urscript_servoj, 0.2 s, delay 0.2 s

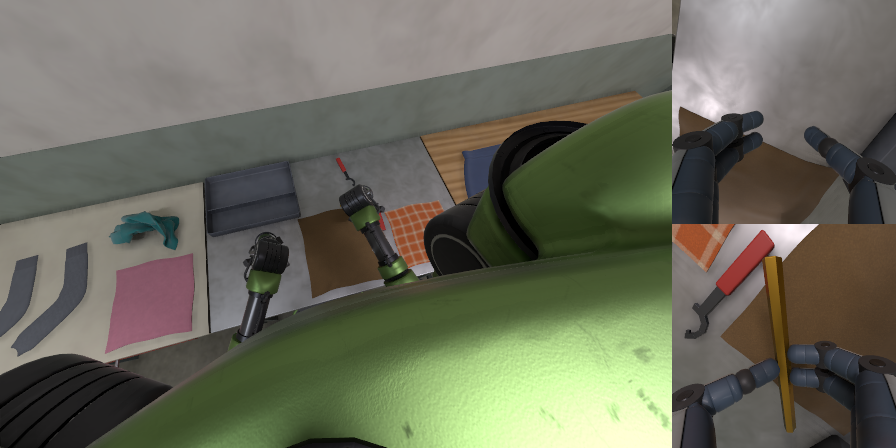R joints -5 -18 121 -32 -79 -127, 388 -254 72, 0 -1 -100, -66 75 0, 7, tips 0 -12 128, 12 11 130, -12 11 130. L joints -39 -20 128 -29 -80 -133, 342 80 101, 0 0 -100, 98 17 0, 40, tips 0 29 145, 12 -28 147, -12 -28 147. Torso joints 680. Base. Head -24 67. Camera 84 -23 861, 35 -16 -92, -40 -91 0
servoj([-0.0836, -0.3140, 2.1172, -0.5634, -1.3768, -2.2180]) # right
rq_move(242) # right
set_thumb([0.000, -0.012, 0.128]) # right
set_index([0.012, 0.011, 0.130]) # right
set_middle([-0.012, 0.011, 0.130]) # right
servoj([-0.6726, -0.3509, 2.2293, -0.5096, -1.3948, -2.3279]) # left
rq_move(175) # left
set_thumb([0.000, 0.029, 0.145]) # left
set_index([0.012, -0.028, 0.147]) # left
set_middle([-0.012, -0.028, 0.147]) # left
set_torso([0.680])
set_base([0.000, 0.000, 0.0000])
set_head([-0.4153, 1.1756])

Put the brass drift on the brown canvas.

servoj([-0.3345, -0.5437, 2.2598, -0.5301, -1.2565, -2.2559]) # right
rq_move(255) # right
set_thumb([0.000, -0.002, 0.122]) # right
set_index([0.012, 0.002, 0.125]) # right
set_middle([-0.012, 0.002, 0.125]) # right
set_base([0.000, 0.000, 0.0001])
set_head([-0.4135, 1.1727])
